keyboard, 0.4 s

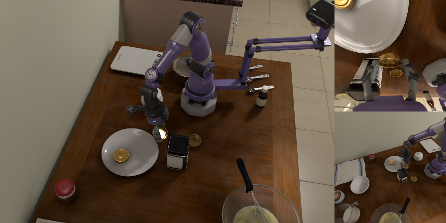R -22 965 725, 17 99 -1, 13 -1 99, 57. Camera 1037, 0 76 65, 100 0 0

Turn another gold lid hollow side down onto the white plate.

> a33 r11 s54 i1 q1 j17 x3
